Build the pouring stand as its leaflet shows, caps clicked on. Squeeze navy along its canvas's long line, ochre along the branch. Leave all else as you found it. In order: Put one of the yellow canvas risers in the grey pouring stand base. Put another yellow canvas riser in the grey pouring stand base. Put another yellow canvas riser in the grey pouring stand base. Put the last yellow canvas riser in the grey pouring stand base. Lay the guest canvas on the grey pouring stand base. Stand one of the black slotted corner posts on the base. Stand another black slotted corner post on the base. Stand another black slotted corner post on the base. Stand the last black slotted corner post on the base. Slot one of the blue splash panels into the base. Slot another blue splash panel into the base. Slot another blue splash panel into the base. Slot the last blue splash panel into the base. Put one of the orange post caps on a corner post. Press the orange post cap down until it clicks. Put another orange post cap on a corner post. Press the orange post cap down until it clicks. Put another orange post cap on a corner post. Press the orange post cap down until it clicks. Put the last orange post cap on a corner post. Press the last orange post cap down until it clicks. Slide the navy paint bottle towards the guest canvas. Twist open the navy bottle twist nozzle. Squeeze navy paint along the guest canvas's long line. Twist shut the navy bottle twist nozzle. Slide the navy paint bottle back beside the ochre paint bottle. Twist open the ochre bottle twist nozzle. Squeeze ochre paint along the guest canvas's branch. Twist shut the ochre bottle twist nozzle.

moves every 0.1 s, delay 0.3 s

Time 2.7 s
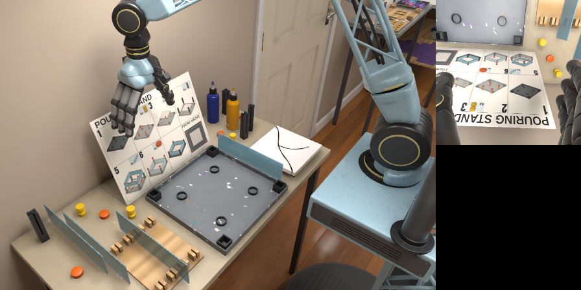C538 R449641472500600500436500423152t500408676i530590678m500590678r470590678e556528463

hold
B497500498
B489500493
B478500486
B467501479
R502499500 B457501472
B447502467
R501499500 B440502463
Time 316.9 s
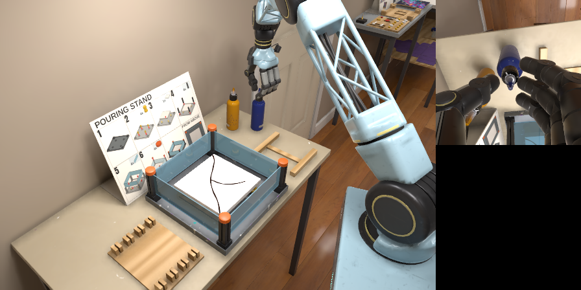C538 R541674564501600500565500424025t500475675i530524678m500523678r470524678e546553460

R500500500m500495500r500496500
Rt500504500i500495500m500495500r500495500
Rt500504500i500495500m500495500r500496500
Rt500504500i500495500m500495500r500495500
Rt500504500i500495500m500495500r500495500
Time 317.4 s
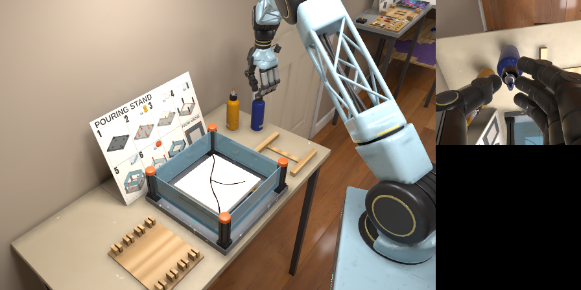C538 R541675564500600500565500424017t500479675i530519678m500519678r470519678e546553460

Rt500504500i500495500m500498500r500495500
Rt500499500i500495500m500500499r500495500
Ri500495500m500500499r500495500
Ri500495500r500495500
Rt500504499i500499499m500497499r500499499
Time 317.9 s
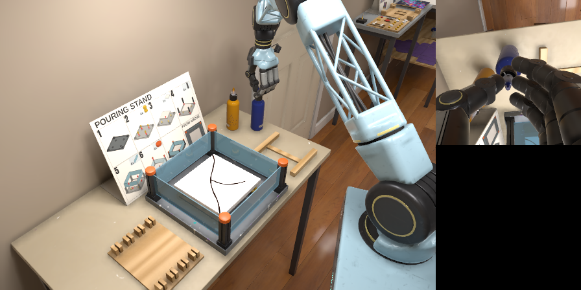C538 R541674564500600500565500424009t500483676i530512678m500515679r470513678e546553460

Rt500511496i500497498m500494498r500497498
Rt500517493i500494497m500490497r500494497
Rt500517493i500493497m500489496r500494497
Rm500487495r500495497
Ri500497499m500485495r500497499
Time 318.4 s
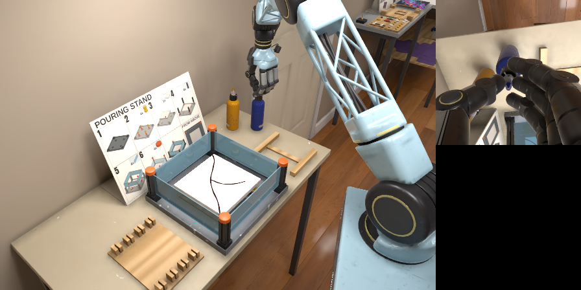C538 R541675564501600500565500424007t500486674i530505676m500516678r470506676e546553460

Rm500483494
hold
R500501500i500499500r500499500
R500505500500500501500
R500506500500494501500
R500506499500484500500
R499506499500471500500
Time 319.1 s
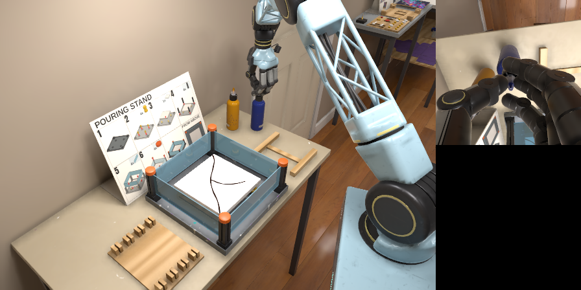C538 R541675564501600500565500424006t500488674i530500674m500517679r470501674e546553460

R500506499500459500500
R500506498500452500500e521494506
R500506498500450500500
R501506498500450500500
R501506498500450500500
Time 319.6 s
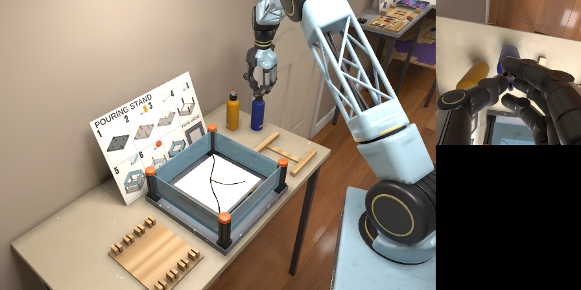C538 R540675564500600500592500460006t500488674i530499674m500517678r470500674e552551462

R501506498500450500500
R502506498499450500500
R502506498499450500500t500512495m500482494
R502506498499450501500
R502506498499450501500e524499508
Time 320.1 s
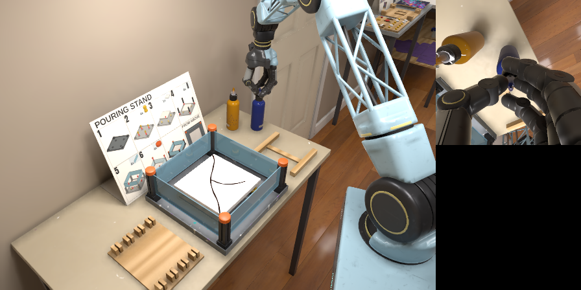C538 R540675563501600501589499546006t500488674i530499674m500517678r470500674e561549464

R503506499500450500500e524500508
R503506499500449500500
R503506499499449500500
R503506500499450500500
R503506501499450500500
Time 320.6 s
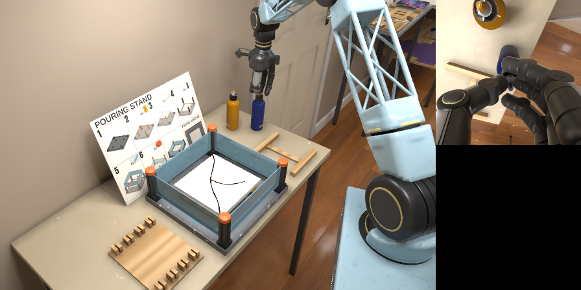C538 R541675563500600501521499598006t500488674i530499674m500517678r470500674e572548467

R503506500499454500500
R503506500499463500500
R502504500499475500500m500481493
R502501500499488500500
R501500500t500506498m500490497
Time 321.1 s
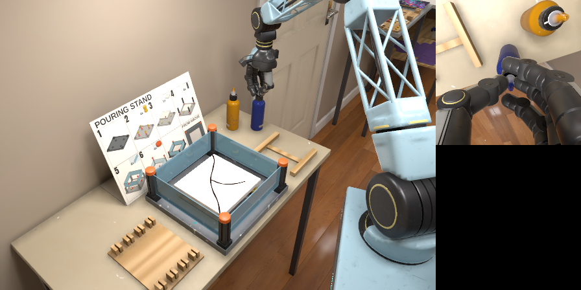C538 R541675563500600501446499584006t500488674i530499674m500517678r470500674e579548469

R501500500t500501500m500499500
R501500500500500499500t500500499i500501500m500501500r500501500
Rt500500499
R500501500500500500500t500499499i500502500m500500499r500502500
Rt500499500i500502500m500501500r500502500
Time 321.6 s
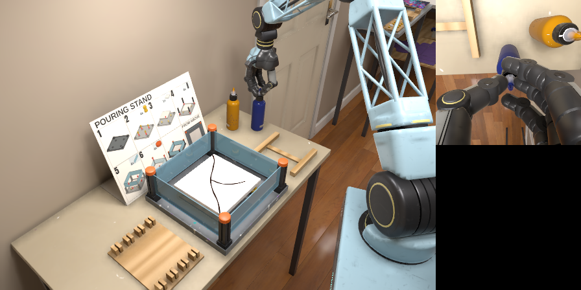C538 R542674563500600500429500570007t500487675i530499674m500518679r470500674e582549470

R500500500t500495500i500506501m500505500r500506501
Rt500490501i500514502m500506499r500514502
Ri500516503m500504499r500514503
Rt500495502m500500499r500511503
Rt500499501i500507502m500498500r500506502
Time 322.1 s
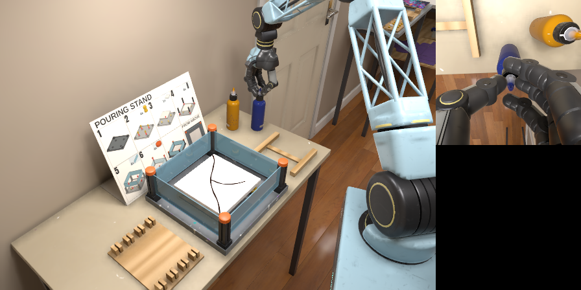C538 R542675563500600500429500570012t500485674i530502675m500521679r470503674e582549470

Ri500504501m500497500r500504501
Rm500497500
hold
hold
R499486500500503500500t500496500i500504500m500503500r500504500
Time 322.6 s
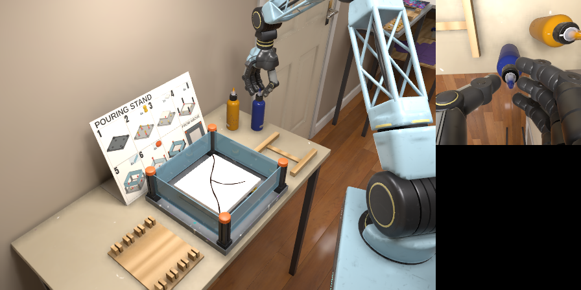C538 R542675563500600500429500570021t500477676i530519678m500522678r470519678e582549470

R498475501499509501500t500493500i500508500m500507500r500508500
R498478501498524504500t500490500i500511500m500510500r500511500e504494496
R500493500495539507500t500489500i500511500m500511500r500511500
R502501502493548507500t500488500i500511500m500511500r500511500
R502501501492549506500t500488500i500511500m500511500r500511500
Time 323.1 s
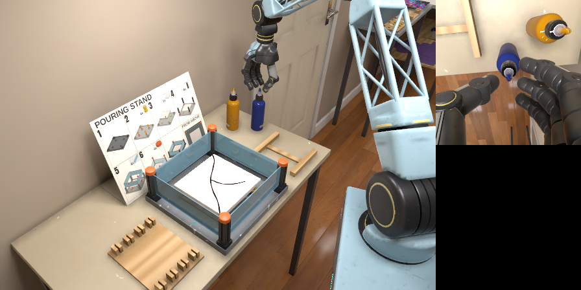C538 R541667563498600499441499580032t500472676i530527678m500527678r470527678e582546468

R500500499491548506500t500488500i500512500m500512500r500512500
R501501499490548505500t500488500i500512500m500512500r500512500
R502501500488548505500t500491500
R501500501487548505500
R501500501485547504500
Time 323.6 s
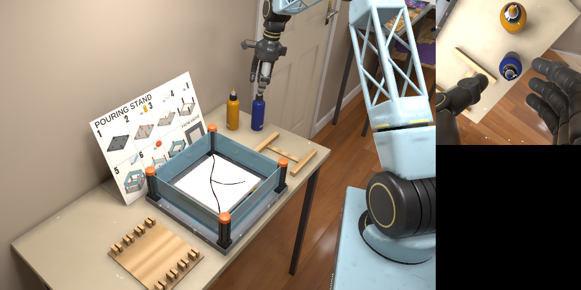C538 R542668563484598493522511597066t500455676i530544678m500544678r470544678e581547469

R501500500484547504500
R501501500482546503500e502506505
R502500500481545503500
R502500501480544503500
R501501501478544503500
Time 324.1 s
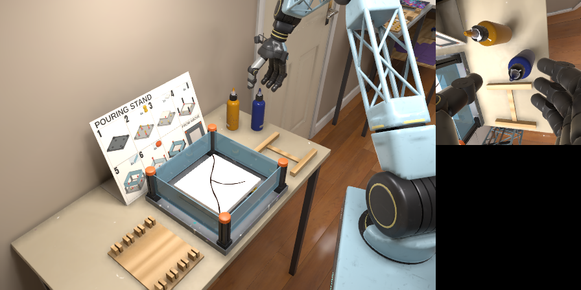C538 R542668563469594487584534543075t500450676i530548678m500548678r470548678e580549471

R500501500476543502500
R501502500475541502500
R501503500473540502500
R502505500472539503500
R502507501471536504500
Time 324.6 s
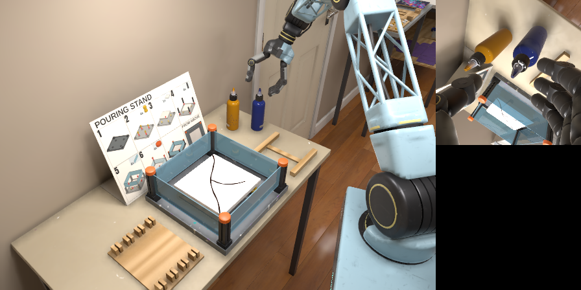C538 R542668563453586482583536458075t500450676i530548678m500548678r470548678e580553474

R502511501470532506500
R502519501473523513500
R503526501478513520500
R504533501484505524500
R503536501489501525500
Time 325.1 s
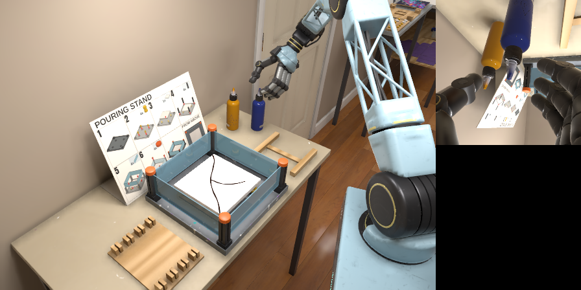C538 R542671563436573476543508410075t500450676i530548678m500548678r470548678e582560480

R501539500493500522500
R501541500495500518500
R501543499497500511500
R501543499
R500530499
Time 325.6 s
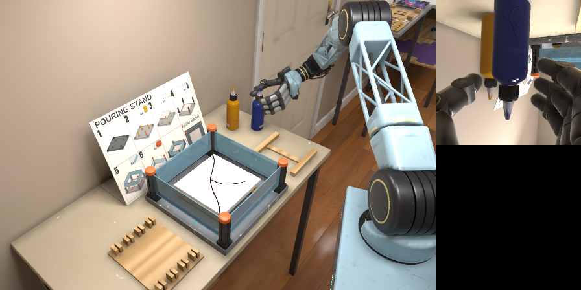C538 R542690564412535467535500406075t500450676i530548678m500548678r470548678e599590498

R499514499
R500502500
hold
hold
hold
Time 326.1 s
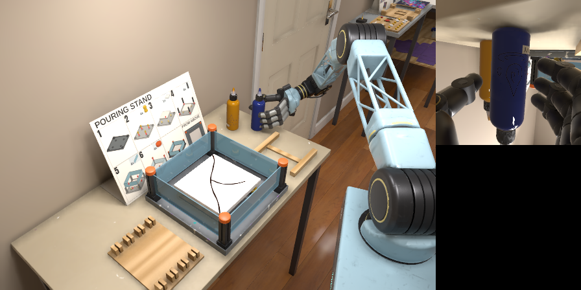C538 R542702564411531467535500406075t500450676i530548678m500548678r470548678e601602502

hold
R500501499t500502500i500498500m500498500r500498500
R500501500499500501500t500505500i500495500m500495500r500495500
Rt500509500i500491500m500491500r500491500
Rt500511500i500489500m500489500r500489500
Rt500512500i500489500m500489500r500489500
R500499499t500512500i500489500m500489500r500489500
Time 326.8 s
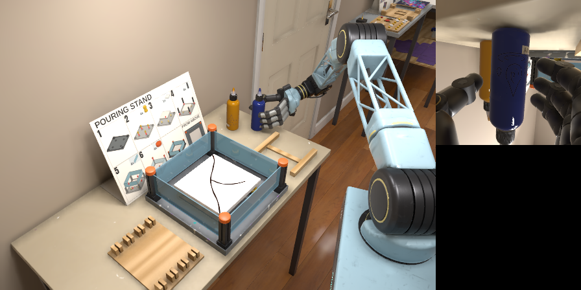C538 R542703564411530467535500406070t500452676i530545678m500545678r470546678e601603502

Rt500502500i500499500m500499500r500499500
Rt500504499i500498500m500499500r500499500
Rt500509497i500496499m500497499r500498499
Rt500512497i500494499m500494499r500495499
Rt500510497i500494498
